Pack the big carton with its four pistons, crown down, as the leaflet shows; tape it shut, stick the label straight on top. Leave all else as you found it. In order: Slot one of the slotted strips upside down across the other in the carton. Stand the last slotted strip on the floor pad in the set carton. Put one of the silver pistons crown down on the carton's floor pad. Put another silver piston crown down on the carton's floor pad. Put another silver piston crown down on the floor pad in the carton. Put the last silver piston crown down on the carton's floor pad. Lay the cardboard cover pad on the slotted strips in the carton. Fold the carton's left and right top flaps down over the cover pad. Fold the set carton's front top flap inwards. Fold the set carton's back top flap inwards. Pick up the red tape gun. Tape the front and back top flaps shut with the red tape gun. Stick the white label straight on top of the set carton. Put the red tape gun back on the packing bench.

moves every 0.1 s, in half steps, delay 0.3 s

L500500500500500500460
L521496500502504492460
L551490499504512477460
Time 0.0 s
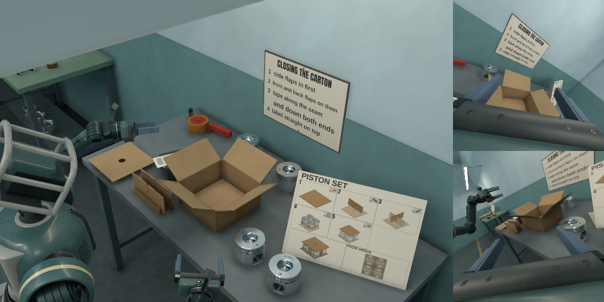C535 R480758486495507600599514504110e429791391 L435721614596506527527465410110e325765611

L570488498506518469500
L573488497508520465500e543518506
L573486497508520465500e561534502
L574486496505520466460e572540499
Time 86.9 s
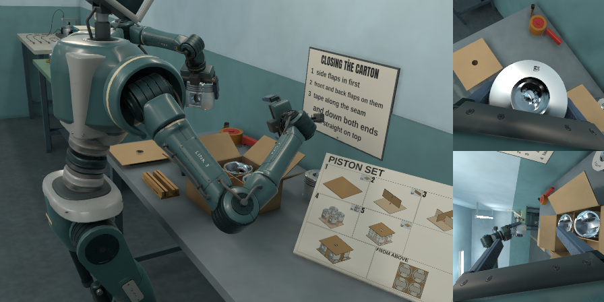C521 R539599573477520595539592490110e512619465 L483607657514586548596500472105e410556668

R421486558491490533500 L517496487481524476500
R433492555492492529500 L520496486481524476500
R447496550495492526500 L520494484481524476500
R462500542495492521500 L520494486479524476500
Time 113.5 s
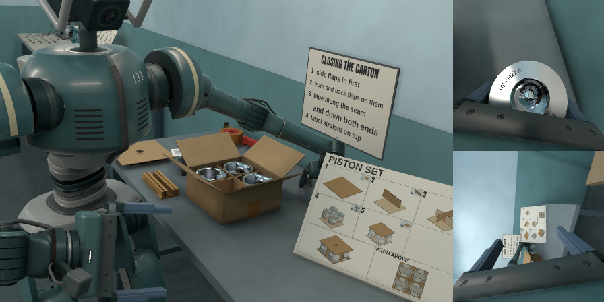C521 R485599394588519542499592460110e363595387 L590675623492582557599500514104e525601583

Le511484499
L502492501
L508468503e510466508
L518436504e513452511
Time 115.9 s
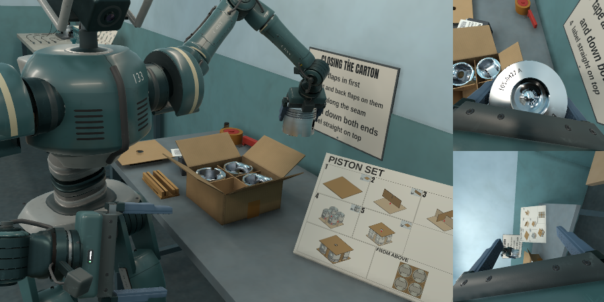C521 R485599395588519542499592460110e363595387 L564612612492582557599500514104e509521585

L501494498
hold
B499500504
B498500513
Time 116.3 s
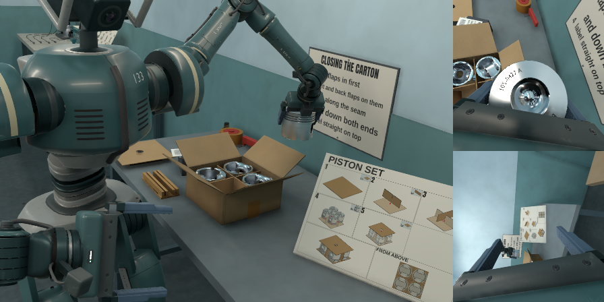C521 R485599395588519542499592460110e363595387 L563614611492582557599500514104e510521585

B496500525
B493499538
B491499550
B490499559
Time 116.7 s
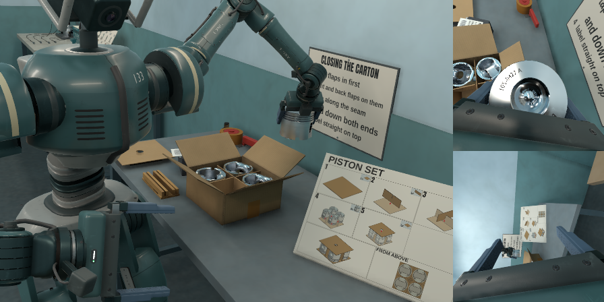C521 R487599396588519544500592460110e365595387 L562614614491582557599500516104e508521586

B488499567
B487498572
B487498575
B487498577
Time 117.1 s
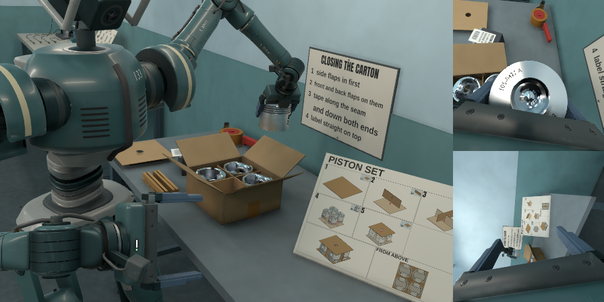C521 R498599408581519556505592460110e379595382 L542614634483582555596500529104e493521600

B487499576
B487499573
B488499567
B490498559
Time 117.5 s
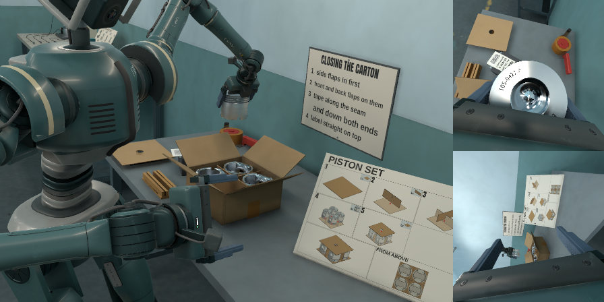C521 R513599430566519572514592463110e402595378 L506614660472582550587500550104e466521616

B491499550
B493499539
B495500527
B498500515
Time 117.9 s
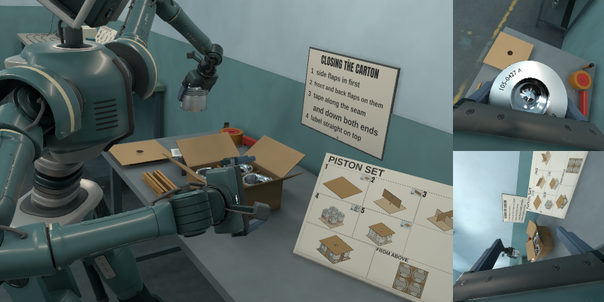C521 R522599453550520584521592466110e424595379 L468614677462582543575500567104e438521625

B500501508
B503503511
B505506524
B507510538
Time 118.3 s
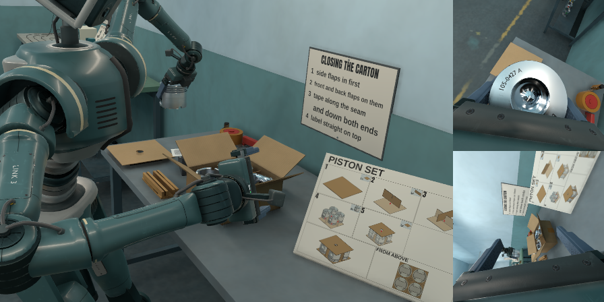C521 R524599463543520588524592468110e434595381 L450614682458582539568500573104e425521627

B509514550
B511517559
B512518567
B512520573
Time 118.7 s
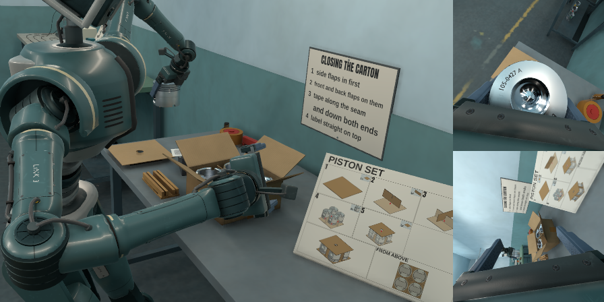C521 R531599476535519592527592470110e450595389 L438614687455582536562500579104e416521632

B513521575
B513521576
B513520575
B512519571
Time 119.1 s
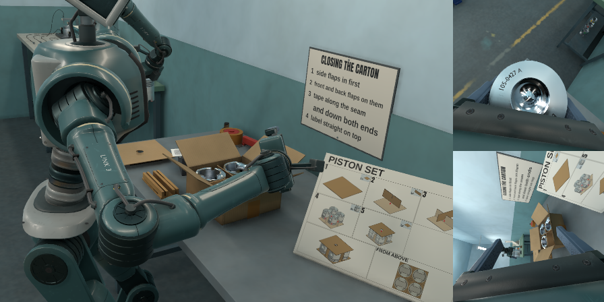C521 R540599505518519596531592476110e473595402 L412614697450582527547500588104e401521638

B512518565
B510516557
B508513546
B506509534
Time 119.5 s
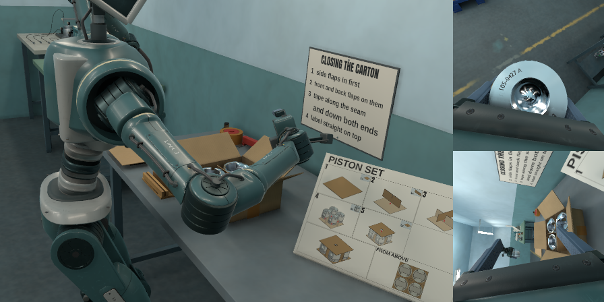C521 R544599543496520598536592483110e502595428 L376614701445582515526500596104e379521641

B504505521
B502502509
hold
hold
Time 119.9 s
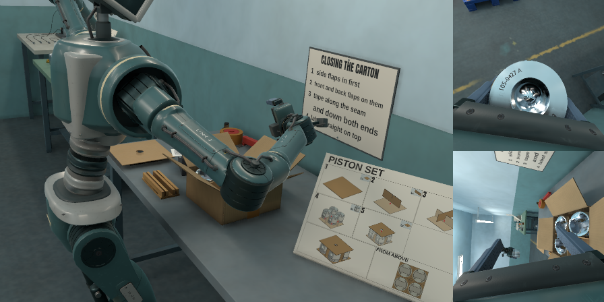C521 R542599568482520596538592488110e517595448 L353614700443582507512500599104e365521641

hold
hold
R473492518497494516500 L539502503502512488500
R443486538492488529500 L577510505502522475500
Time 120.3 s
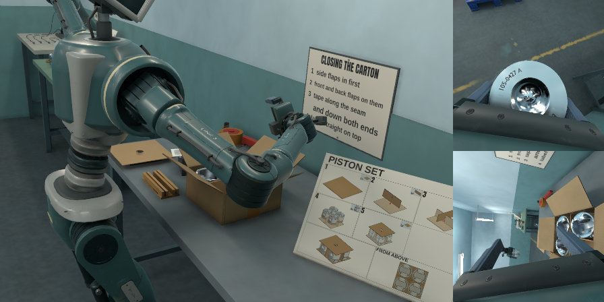C521 R541599570481520596538592489110e518595450 L351614700443582506511500599104e363521641

R435486548490486535500 L595512507503526472500
R438488551490486535500 L594512509503526472500
R447494552492488531500 L592512508503528472500
R456498548493490527500 L593512506501528471500
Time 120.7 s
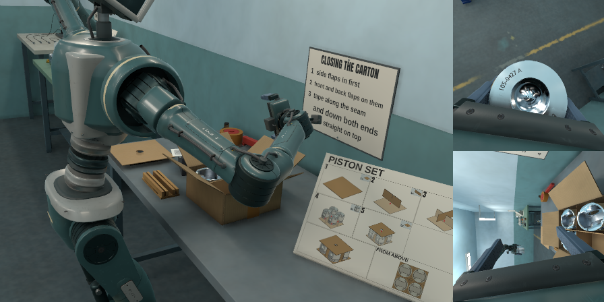C521 R535597574475520595529595488110e520595453 L358615700451586511518498598104e362521640

R476500528496494518500 L595510505501528471500
R493500508 L594510504503526472500
L594508504504526470500
L592508504504526470500
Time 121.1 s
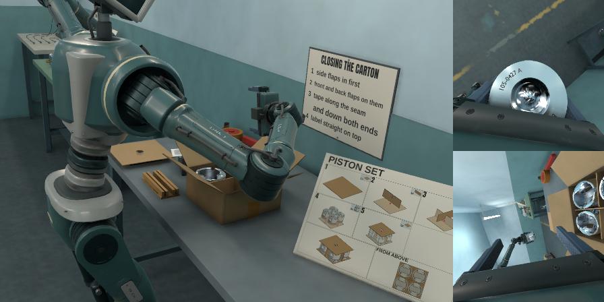C521 R524596586462518591507598484110e526597464 L378619702473594520537491592104e358524640

L594508504503526472500
L592508504503528472500
L592506504503528472500
L592506504501526471500
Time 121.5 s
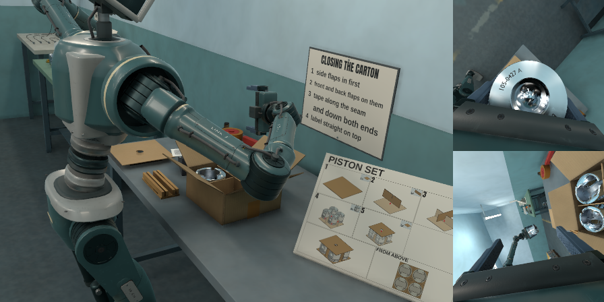C521 R523596587460517590505598483110e526598465 L398623703498597525551479583104e355531642

L594506502502526469500
L590506501504526470500
L589506501503526472500
L591506499503526472500
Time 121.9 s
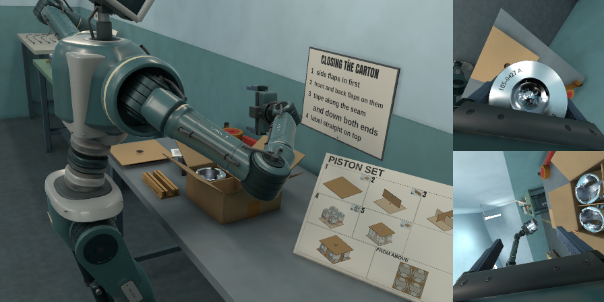C521 R523596587460517590505598483110e526598465 L418626704523594524562466571104e354540647

L590504501503526472500
L590504501502528469500
L589504501501526471500
L587504498503526472500
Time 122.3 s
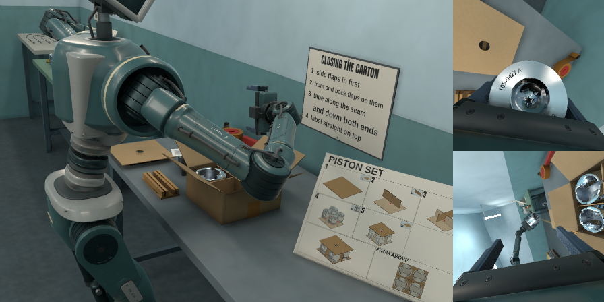C521 R523596587460517590505598483110e526598465 L437629705547586519566451558104e356552653

L586498489504526470500
L583492480504524470500
L577480461507522468500
L569468439507522468500
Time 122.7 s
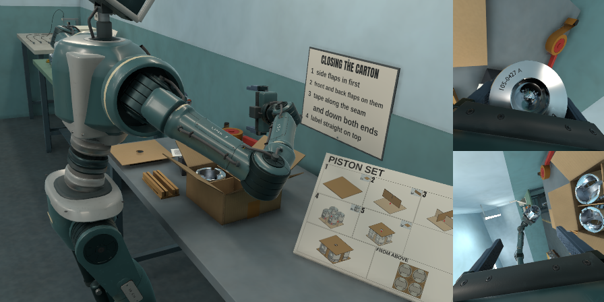C521 R523596587460517590505598483110e526598465 L457631705567574509564437544104e362566660

L564458424507520467500
L564454416507520467500
L562454416509518467500
L563454414509518467500
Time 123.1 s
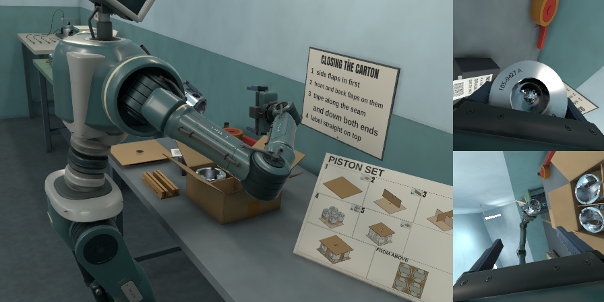C521 R523596587460517590505598483110e526598465 L474629697583556498554422530104e367573662

L561454415507520467500
L561454415508520465500
L560454417508520465500
L561454415507520467500
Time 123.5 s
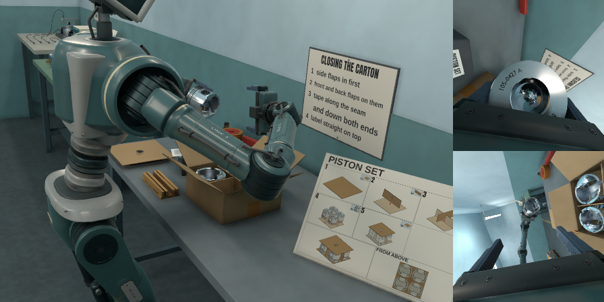C521 R523596587460517590505598483110e526598465 L488620679593535489536409518104e369577663

L561452415509520467500
L559454414509518467500
L557454414508518465500e557572488
L554458415508516465500e563570483
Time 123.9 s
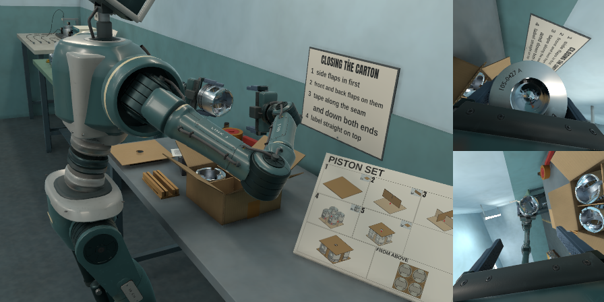C521 R523596587460517590505598483110e526598465 L502610659596509475512401508104e377593663

L547466417510514465500
L542474415511510468500
L538480414512508466500
L535484417512506466500
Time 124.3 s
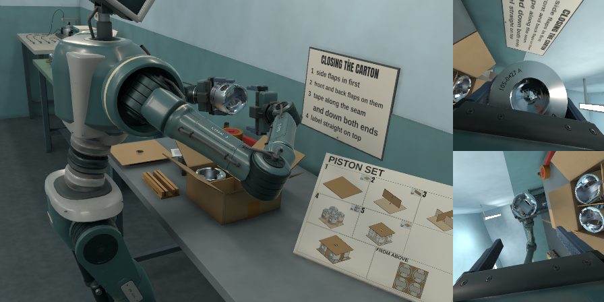C521 R523596587460517590505598483110e526598465 L513602643593490464490401502104e387604661

L534486419512504466500
L533486416510504465500
L533486416510504465500
L531486422510504470500
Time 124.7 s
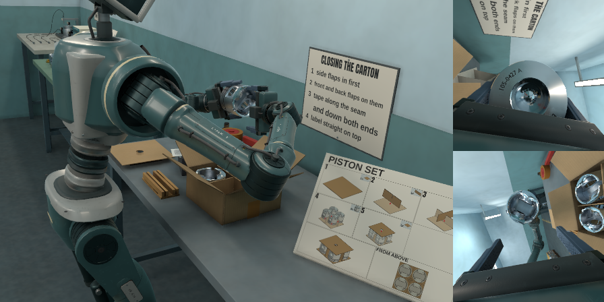C521 R523596587460517590505598483110e526598465 L522599625585471457465406495104e400620651

L517490449506502481500
hold
L498496499
hold
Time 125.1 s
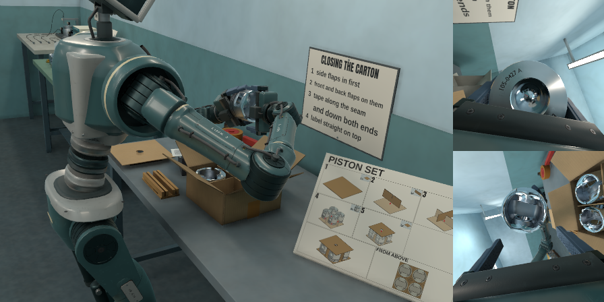C521 R523596587460517590505598483110e526598465 L529597608574454451443419489104e413632637

L501496498
hold
hold
hold
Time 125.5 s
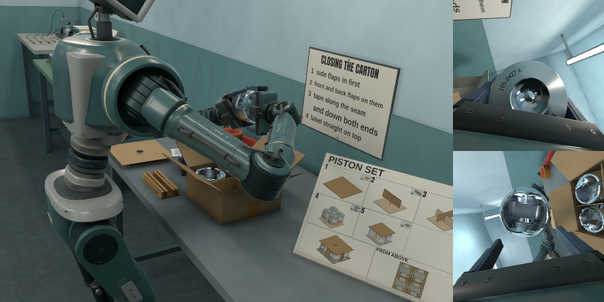C521 R523596587460517590505598483110e526598465 L529596606573452451440421488104e414633635

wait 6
R501498498
hold
hold
R498500499
R502500501
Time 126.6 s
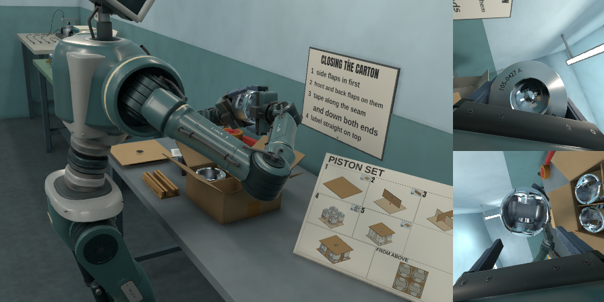C521 R523596587460517590505598483110e526598465 L529597606573453451441420489104e414633635

R519502513
R536502525500498500500
R537504534
R524504534
R505504529
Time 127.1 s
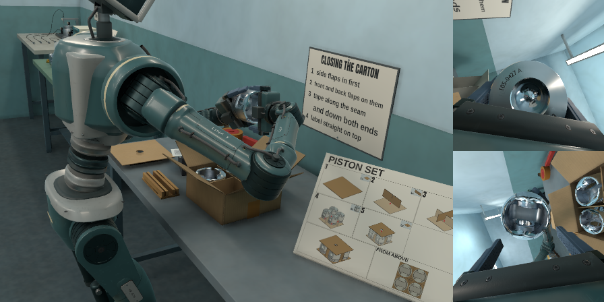C521 R526596588460517590505598483110e526598466 L529597606573453451440420489104e414633635

R492502529
R486504529
R486506529
R490502516
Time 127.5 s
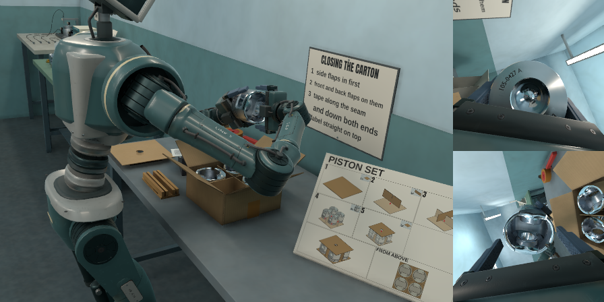C521 R530597595459517590505598483110e529600474 L529597606573453451441420489104e414633635

R496500505
hold
hold
hold
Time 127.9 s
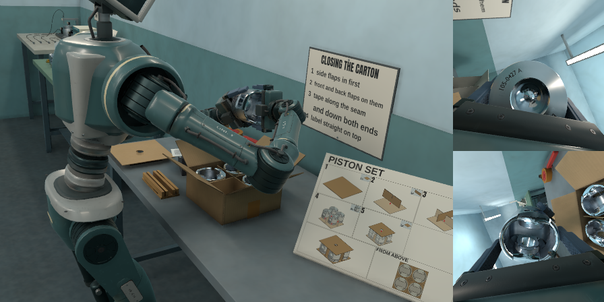C521 R528598600460517590505598483110e530601479 L529597606573453451441420489104e414633635

R498498499500500500484
hold
hold
hold
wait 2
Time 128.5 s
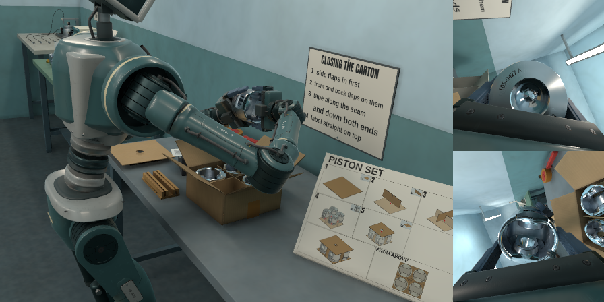C521 R528598600460518590505598483104e530601479 L529596606573452451440421489104e414633635

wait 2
L500502500500500500510
L500504500
L500504500
L498508499
L490510518
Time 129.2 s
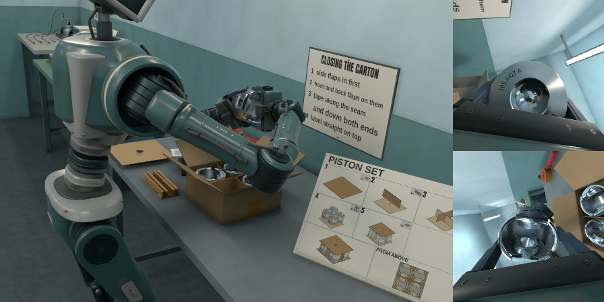C521 R528599600460519590505598482104e530600479 L529596606573452451440421489109e414633635

L476514551
R495496496497500497500 L458518572503500503460
R488504492482500490500 L447520575509502510460
R483506488474498485500 L436522569516502516460
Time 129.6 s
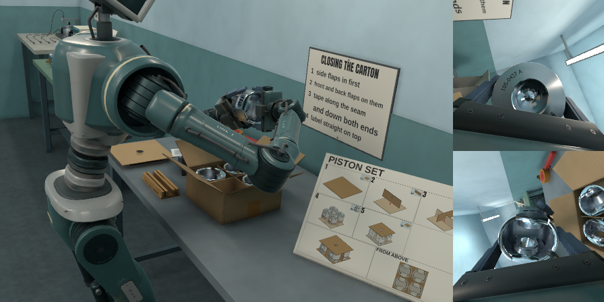C521 R528599600460519589506598481104e530600479 L528598609573452451440421489110e414633635

R484508486470498483500 L426526563522502522460
R484508486472500484500 L421528558525504527460
R484512484472500484500 L419528557526504528460
R485516482469502485500 L417530558526504528460
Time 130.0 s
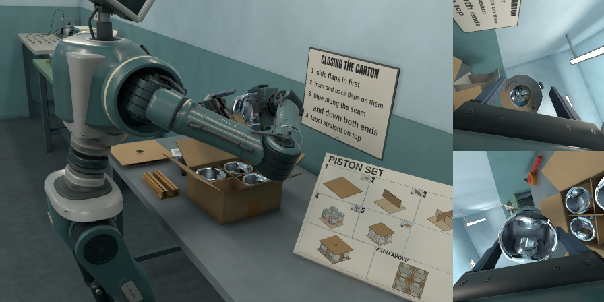C521 R526601598462538584514593465104e533593478 L516603625576463447448417482085e402627645

R483518482469504485500 L417530558526504528460
R483520482469504485500 L417530558526504528460
R483522482468504487500 L416532560526504528460
R484522480470506488500 L425540559526504528464
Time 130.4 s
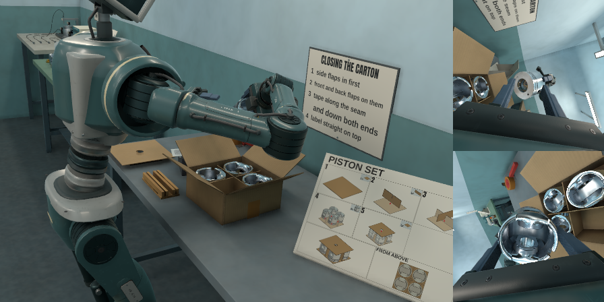C521 R522605595469563571524578442104e536582480 L499609638580491440465412466049e383609657

R484524480472510490500 L440554553524506529500
R486528480470516490500 L455574550523506531500
R487530483471518492500 L469590549523508531500
R487528483471520492500 L472594545521508530500
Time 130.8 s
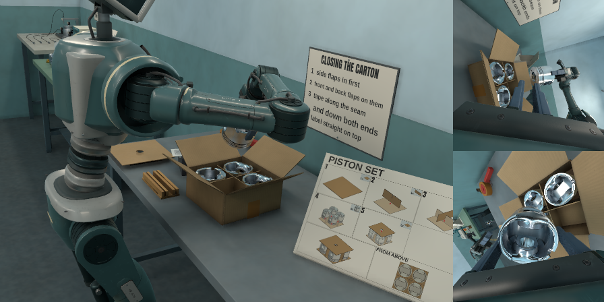C521 R519611591480582554528558424104e538574486 L482618650577520439482415450013e371590661

R486528480471520492500 L466586543521506530500
R485528482473520493500 L454570541523504531500
R488526485478522497500e499488535 L442556540526502530500
R491524489479522499500 L436546539526502528500
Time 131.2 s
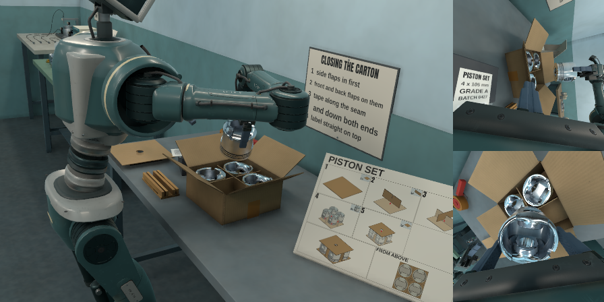C521 R516619587492593535519536409104e538570494 L475636661566546441498422437000e373590662

R491524489481522500500 L431542540526502528500
R493526489483524501500 L430540539525500527500
R492522491483524501500 L430538539525500527500
R492522491483524501500 L430538539526500528500
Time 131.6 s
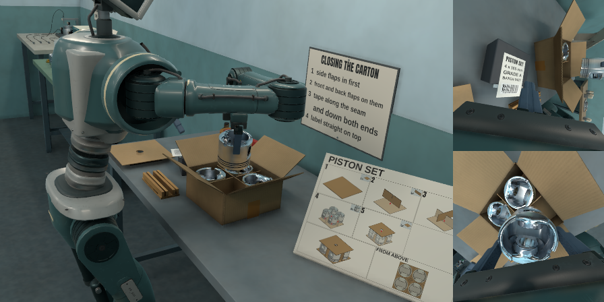C521 R514626584498598518504518402104e538568502 L463648670553569451512437424000e372585663

R492522491483524501500 L429538541526500528500
R494516492487518500500 L428538543526500528500
R496504494494508500500 L429538541526500530500
L429536541526500528500
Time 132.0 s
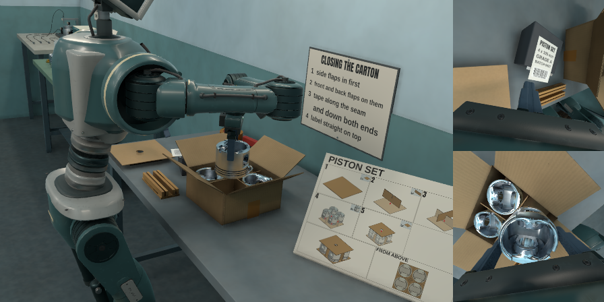C521 R512632582500600505486505401104e537569509 L448657679537587466523456413000e369579662

L429536541525500527500
L429534541525500527500
L428534543526500528500
L445526532520502522500
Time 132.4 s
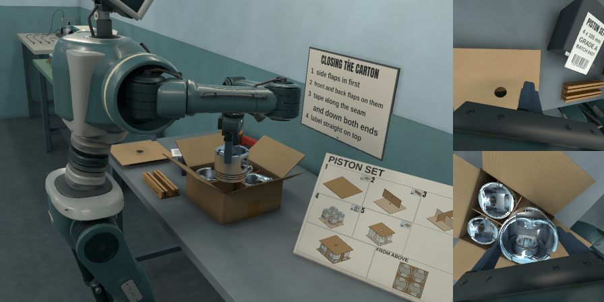C521 R512634581500600500480500402104e537570511 L432665688518597484530479407000e367576662

L473512516511500512500
L494502504
L500500500500500500500
hold
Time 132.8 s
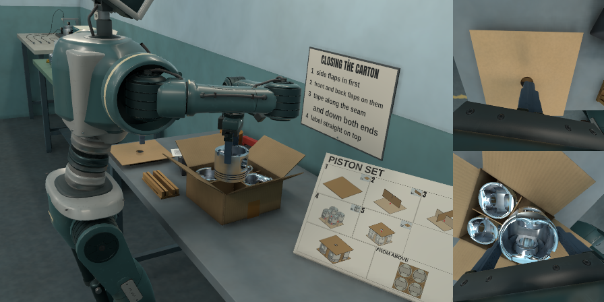C521 R512634581500600500480500402104e537570511 L420671696501600500532499405000e366575662

hold
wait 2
R501510504
R502526507
R501532504
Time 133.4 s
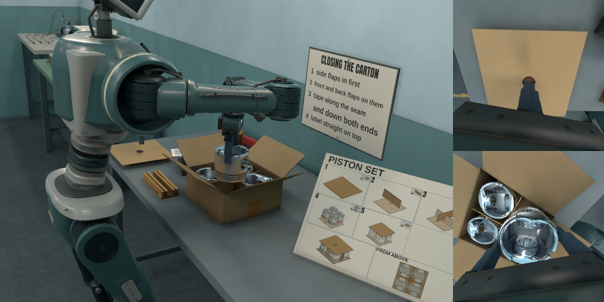C521 R512634581500600500480500402104e537570511 L420671696500600500532500405000e366576662

R500526500
R497524495
R497524495 L499502497
R497532497 L493518496
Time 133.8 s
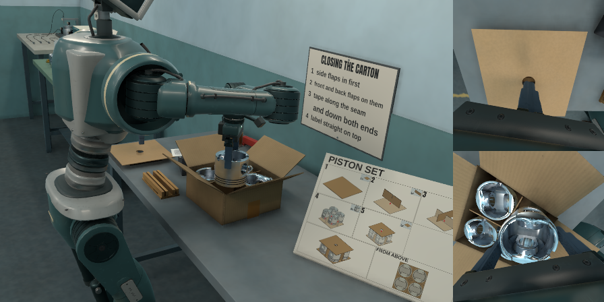C521 R512640582500600500480500402104e536573512 L420671696500600500532500405000e366576662

R498544499 L490536492
R497554501 L492538493
R497558501 L497530497
R497552501 L498522499
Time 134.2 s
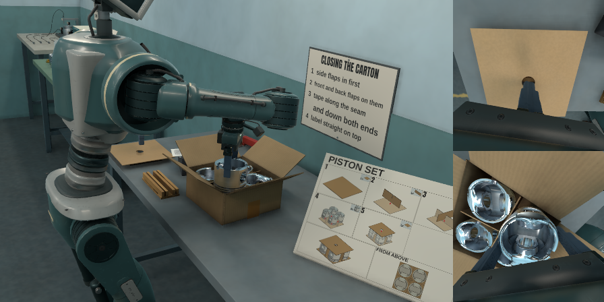C521 R512647581500600500480500402104e536577512 L419673696500600500532500405000e366576662

R500544500 L498520499
R499530502 L500514500
R498518499 L500506500500500500515
R498504499 L500502500
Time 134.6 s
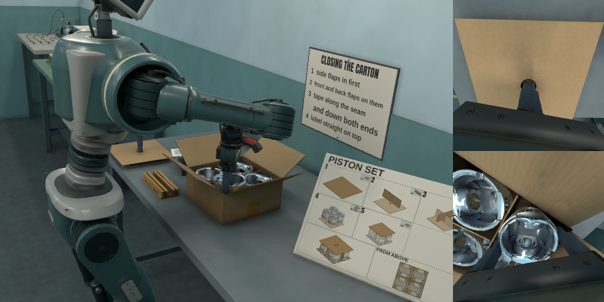C521 R512660581500600500480500402104e534584514 L418680695500600500532500405000e367580662

R500496500500500500510
hold
hold
hold
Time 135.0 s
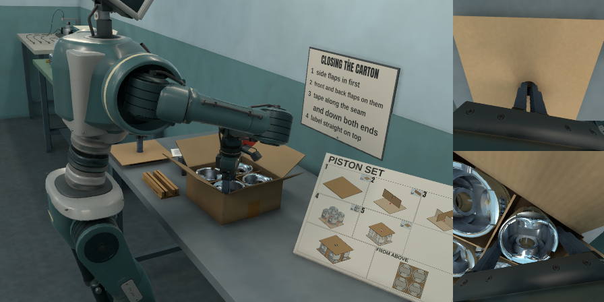C521 R512666582500600500480500402104e533587514 L418681695500600500532500405009e368582662

R499502497 L500502500
hold
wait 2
Le497508497
Le491520490
